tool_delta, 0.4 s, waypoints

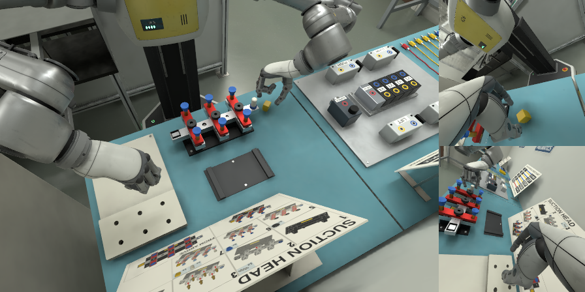R -172 489 208, 0 100 0, 100 0 -9, 27, tips 14 21 134, 16 80 135, 7 47 80, -11 44 72. L 155 584 528, -12 97 -21, 87 0 -48, 27, tips 14 -21 134, 17 -81 135, 6 -47 80, -11 -44 71. Base. Camera 642, 0 86 51, 100 0 0

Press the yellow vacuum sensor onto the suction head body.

R500500500t500500500i500499500m500500500r500500500 L500500503500500501499t501499500i500502500m500500500r500500500 B500500500
